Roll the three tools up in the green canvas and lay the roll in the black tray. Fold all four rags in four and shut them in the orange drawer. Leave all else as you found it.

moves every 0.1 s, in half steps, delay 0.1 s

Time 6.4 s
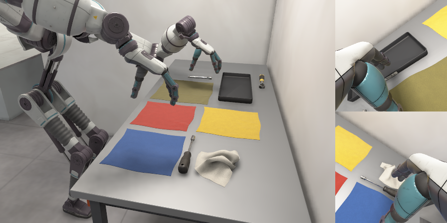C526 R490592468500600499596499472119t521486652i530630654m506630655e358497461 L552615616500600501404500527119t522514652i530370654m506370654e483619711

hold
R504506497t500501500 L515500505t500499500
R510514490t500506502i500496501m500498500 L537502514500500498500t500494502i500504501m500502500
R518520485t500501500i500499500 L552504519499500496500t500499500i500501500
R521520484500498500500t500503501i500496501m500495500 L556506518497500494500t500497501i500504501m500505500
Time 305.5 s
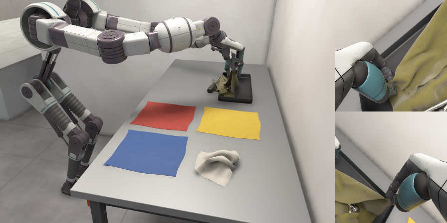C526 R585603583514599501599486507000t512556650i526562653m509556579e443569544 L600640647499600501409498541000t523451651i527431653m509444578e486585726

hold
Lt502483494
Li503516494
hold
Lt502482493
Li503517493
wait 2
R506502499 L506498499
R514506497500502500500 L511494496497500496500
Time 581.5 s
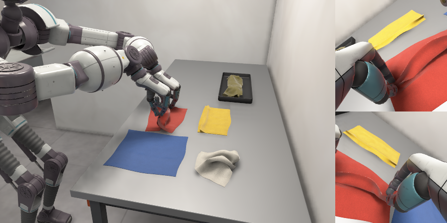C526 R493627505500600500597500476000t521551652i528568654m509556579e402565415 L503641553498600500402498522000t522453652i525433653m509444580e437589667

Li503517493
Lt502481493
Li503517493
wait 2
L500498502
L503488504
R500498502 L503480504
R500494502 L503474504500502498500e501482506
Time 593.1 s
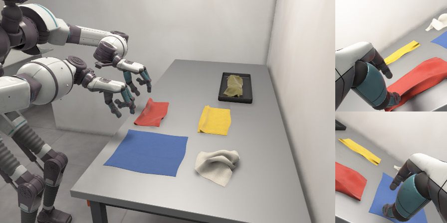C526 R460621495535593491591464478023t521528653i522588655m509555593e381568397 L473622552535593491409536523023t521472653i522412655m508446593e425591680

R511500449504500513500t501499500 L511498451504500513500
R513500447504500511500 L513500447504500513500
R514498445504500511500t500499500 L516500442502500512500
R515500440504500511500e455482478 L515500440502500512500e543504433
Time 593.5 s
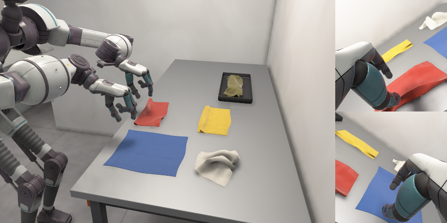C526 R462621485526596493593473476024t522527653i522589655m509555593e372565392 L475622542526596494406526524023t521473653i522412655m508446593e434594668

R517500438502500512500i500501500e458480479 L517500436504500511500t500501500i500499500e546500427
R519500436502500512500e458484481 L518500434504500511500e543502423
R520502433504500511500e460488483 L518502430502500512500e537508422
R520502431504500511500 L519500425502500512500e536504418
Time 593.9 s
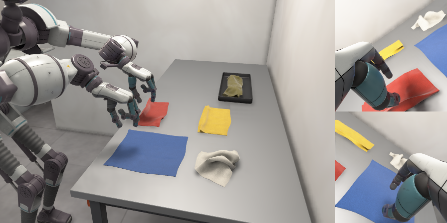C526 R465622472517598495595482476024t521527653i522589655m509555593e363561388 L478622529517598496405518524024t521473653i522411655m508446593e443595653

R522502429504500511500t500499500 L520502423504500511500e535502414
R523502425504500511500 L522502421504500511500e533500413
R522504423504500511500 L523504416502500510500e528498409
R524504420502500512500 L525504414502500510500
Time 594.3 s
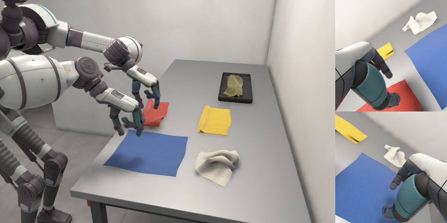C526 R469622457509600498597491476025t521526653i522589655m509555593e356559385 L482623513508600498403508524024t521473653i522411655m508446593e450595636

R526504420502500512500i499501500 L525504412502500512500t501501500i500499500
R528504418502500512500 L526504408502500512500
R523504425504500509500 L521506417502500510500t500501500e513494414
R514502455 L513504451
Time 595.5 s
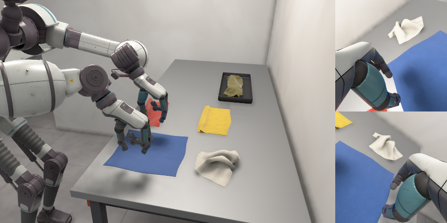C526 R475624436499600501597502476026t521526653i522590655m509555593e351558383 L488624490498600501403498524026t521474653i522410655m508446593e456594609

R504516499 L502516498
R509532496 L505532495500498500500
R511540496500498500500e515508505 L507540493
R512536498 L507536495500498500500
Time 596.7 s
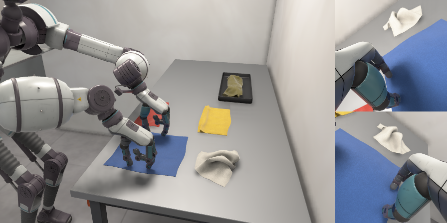C526 R478639436498600501598502478026t521526653i522590655m509555593e355563384 L490639489498600501403498522026t521474653i522410655m508446593e454601608

R498514500 L500510500
R498518500 L500512500
L502512500
hold
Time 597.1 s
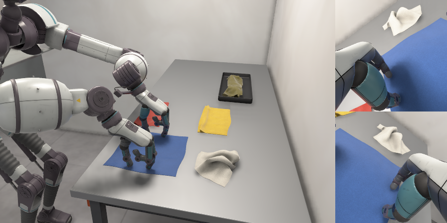C526 R479639436500600500598500478025t521526653i522590655m509555593e354563384 L490640489499600500402499522026t521474653i522409655m508446592e453602608

L502512500i499501500
hold
Rt500501500i500499500 Lt500498500i500502500
Rt500504500i500496500m500500499 Lt500496499i500504499
Rt501509499i501491499m500499496 Lt500492499i501508499m500500497
Rt501513498i502487498 Lt501489498i502512498m500501496
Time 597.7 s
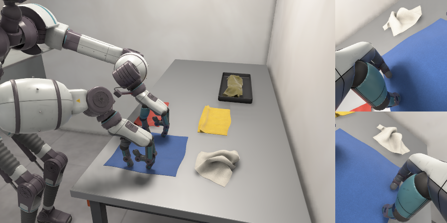C526 R479639436500600500598500478023t521529653i522589655m509555593e354564384 L490640489499600500402499522023t522472653i522411654m508446592e453602609

Rt501513497i502485497m500500496 Lt501488498i502514498m500500496
Rt500509498i502487497m500500496 Lt501484496i502518496m500500496
Ri501493499m500500496 Li502513497m500500496
Rt500501500m500500496 Lt500494499i501507499m500500496
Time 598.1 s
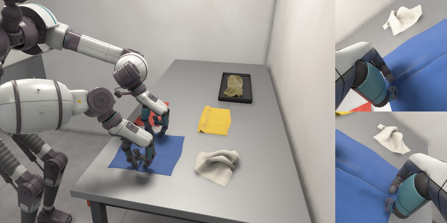C526 R479640436500600500598500478002t522542650i524575652m509554587e354564384 L490641489499600500402499522000t523455650i525427651m508446587e453602609

Rt500498501i500501501m500500496 Lt500502501i500499501m500500496
Rm500500496 Lt499504502i499496502
Rt499497501i499502501m500500496 Lt499506502i499494502m500500501
Rt500499501i500501501m500501498 Lt499508503i498491503m500499505
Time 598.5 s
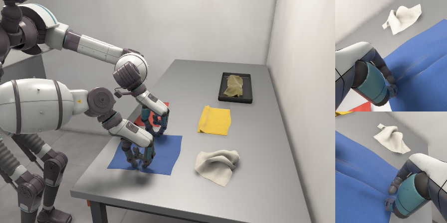C526 R479640436499600501598501478002t522542651i524575652m509554582e354564384 L490641489498600500402498522000t522454650i525430651m509446582e453602609

Rt500504500i500496500 Lt499509503i498490503m500500505
Rt501509498i501492499 Lt500506502i499492503m500500508
Rt501515496i502486496 Lt500500501i499496502m500500506
Rt501514496i502486496m500501499 Lt500494499i500501500m500499502
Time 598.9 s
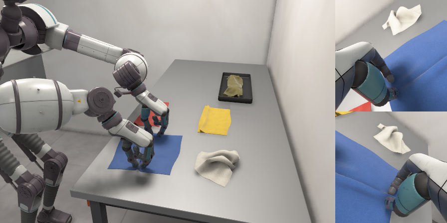C526 R479640436499600501598501478000t523547650i525570652m509555580e355564384 L490640489498600500403498522005t521461653i524425653m509446590e453602608

Ri502490497 Lt501488497i501507498m500500497
Rt501511496i502489496 Lt502482495i502513496m500500496
Rt501513496i502488496m500500499 Lt502482494i503516494m500500496
Ri502487496 Li502513495m500500496
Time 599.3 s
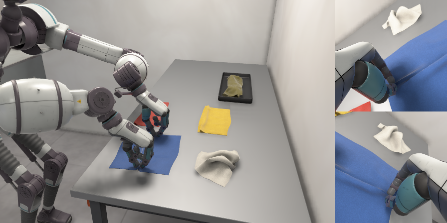C526 R479640436499600501598501478000t523548651i525568652m509556579e355564384 L490641489498600500402498522000t522450650i525431652m509446588e453602608

Rt501514495i502486495 Lt501486495m500500496
Rt501516494i503485494 Li502514495m500500496
Lm500500496
Ri503485494 Lt501485495m500500496
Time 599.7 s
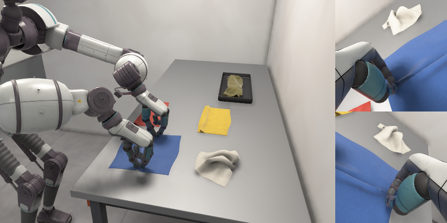C526 R479640436499600501598501478000t523548651i525568652m509556578e355564384 L490641489498600500402498522000t522449651i525431652m509446583e453602608

Li503515494
Lm500499498
Lt502484494i503516494m500499498
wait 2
R500510502 L502504498
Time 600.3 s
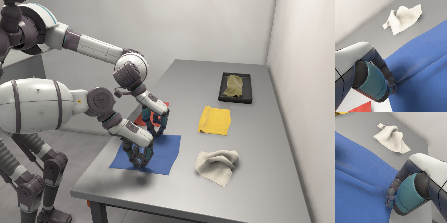C526 R478640436499600501598501478000t523548651i526568652m509556578e355564384 L490641489498600500402498522000t523449651i525431653m509445579e453602609

R501506504 L501502496
R501502504 L501498496500500500500i502516494
R501496504 L500492498
R500490502 L500488500t502483494
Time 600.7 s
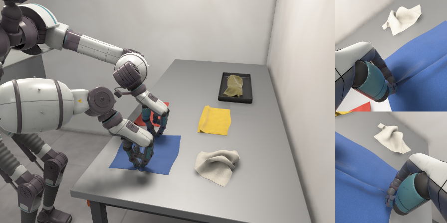C526 R479640436499600501598502478000t523548651i526568653m509556578e355564384 L490640488498600500402498522000t522449651i525432653m509445578e453602608

R500486502i502484494 L500486500i503517493
R500484500 L500484500
R500484500 L500484500t502483493i503518493
R500482500t501517494 L500484500
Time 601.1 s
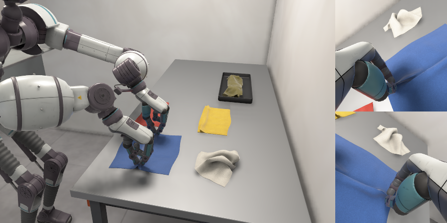C526 R479637436498600500598502478000t523548651i526568653m509556578e355563384 L490637488498600500402498522000t522448651i525431653m509445578e454601608

R500482500i502484494 L500482500
R500480500t501518494 L500480498e506486499
R500478500i503483493e498486498 L500480498t502483493e506484499
R500478500t501519493 L500480500
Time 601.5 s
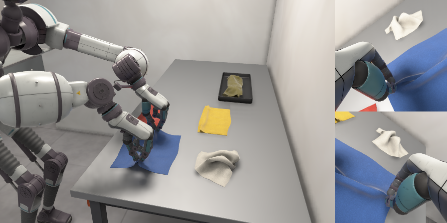C526 R479633436498600501598502478000t523548652i525567653m509556578e354562384 L490633488498600500402498522000t522447651i525432654m509445578e454599607

R500478500500500498500i503482493 L500476500500500498500
R500476500 L500476500i503516493
R502474498 L500474500t500507503i499495502m500501514
R502472500t501520493 L500474500t501503503i500499502
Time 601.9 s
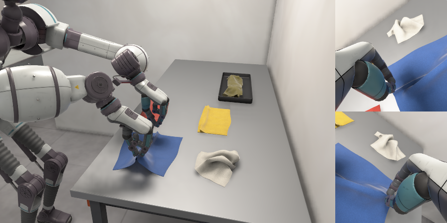C526 R479628436499600500598501478000t523548652i526567654m509556578e354560384 L490628488499600500402499522000t521446651i525433653m509445579e455596607

R500474500 L500474500
R500472500i503482492 L502470500t501498500i501504500
R500470500i503481492 L502468500t501494498i501507498
R500472500t501520492 L500474500t501485494i502516494m500500497
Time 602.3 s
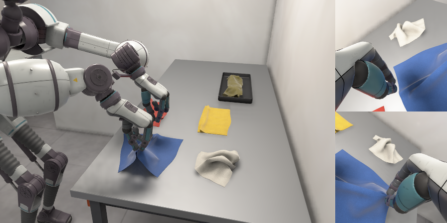C526 R479622436499600500598501478000t523548652i526568654m509556578e353558384 L490622488499600500402499522000t521450653i525432655m509446592e456594606

L500488500t501486495i502514495m500501496
L500498500t501494498i501506498m500500496
Lt501498499i501502499m500500496
R500500500 Lt501499499m500500496
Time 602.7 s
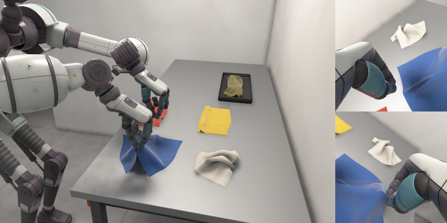C526 R479619436499600500598501478000t523548652i526568654m509556578e353557384 L490620488499600500402499522000t521448653i525433655m509446588e457593606

L500500500m500500496
Lm500500498
Li500502500
R500504500 L500504498i500501500m500500501
R500510498 L497510496t500501500i500499500m500500504
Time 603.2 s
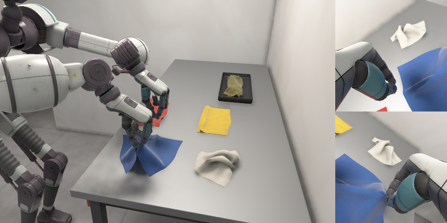C526 R479619436499600500598501478000t523548652i526568654m509556578e353557384 L490620488499600500402499522000t521450652i525433655m509446584e457593606

R500514498 L497516496t500505500i499496500m500500507
R500516498 L497518496t500509500i499492500m500500507
R500516498 L497518496t500505500i499496500m500500505
R500514498 L497518494t500506501i499495500
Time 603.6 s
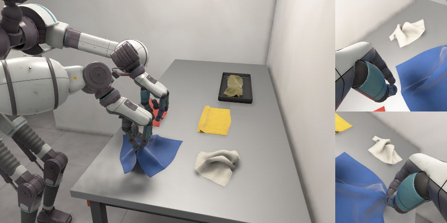C526 R479622436499600500598501478000t523548652i526568654m509556578e353558384 L490623487499600500402499522000t521454652i525429655m509446591e456594606

R500514498 L497516494
R500514500 L497516496t500506501i499494500
R500514500 L497518496t501502500i500498500
R500512500 L497518496t500505500i499496500
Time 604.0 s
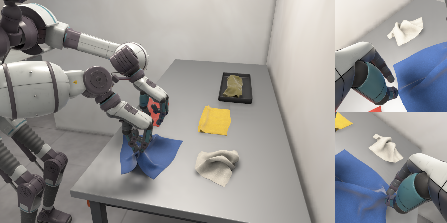C526 R479625436499600500598501478000t523548652i526568654m509556578e353559384 L489626486499600500402499522005t521460653i524423655m509446593e455596605

R500510498 L497516496t500502500i500499500
R500510498 L498516498t500505500i499496500
R500508498500500498500 L498516498t500502500i500498500
R500508500 L500516498500500502500t500504500i499495500
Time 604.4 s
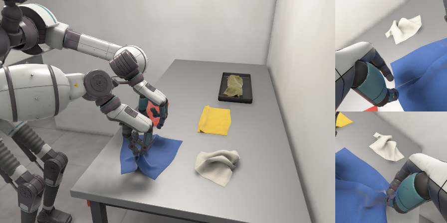C526 R479627436499600500598501478000t523548652i526568654m509556578e353560384 L489630486499600500402499522011t521464653i523420655m509446593e455598605

R500508500 L499516496t500501500i500498500e500502498
R500508500 L497516496t500504500i499496500e500502500
R500506500 L498516498t501502500i500499500e498504500
R500504500 L500516500t500505500i499496500
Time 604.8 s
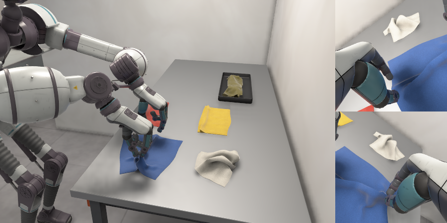C526 R479629435500600500598500478000t523548652i526568654m509556578e353561384 L488633485498600500402498522016t521467653i523416655m509446593e455599604

L500516500t500507500i499493500
L500516498t500509500i499490500
R500500500 L500516498
L500514498t500504500
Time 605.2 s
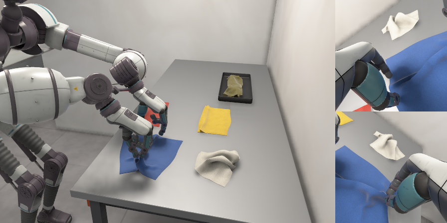C526 R479629435500600500598500478000t523548652i526568654m509556578e353561384 L488636485498600501402498522027t521475653i522409655m509446593e454601604

L500516498
L500514498
L500514500
L500514500
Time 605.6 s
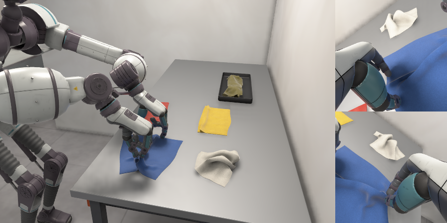C526 R479629435500600500598500478000t523548652i526568654m509556578e353561384 L488639485498600501402498522032t521478653i521405655m509446593e453602604

L500512500
hold
L500512500
hold
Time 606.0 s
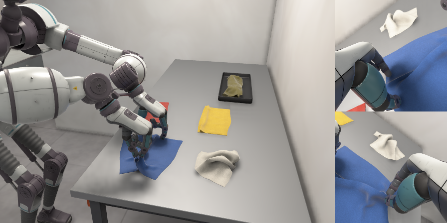C526 R478629436500600500598500478000t523548652i526568654m509556578e353561384 L488640484499600500402499522032t521478653i521405655m509446593e453603604

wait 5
Lt500498500i500502500
L502510500t500497500
L504510499t500498500
L504510499t501490499i501510499m500500498
L504510499t501482497i502518497m500501496
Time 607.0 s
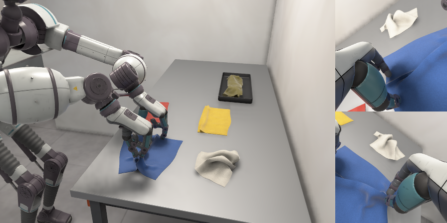C526 R478629435500600500598500478000t523548652i526568654m509556578e353561384 L489640484499600500402499522029t521476653i522407655m509446593e453603604

Lt502476495i504523495
L502510500t502480495i503520495m500500496
L502506500t501486497i502512497m500500496
L504502499t500494499m500500496
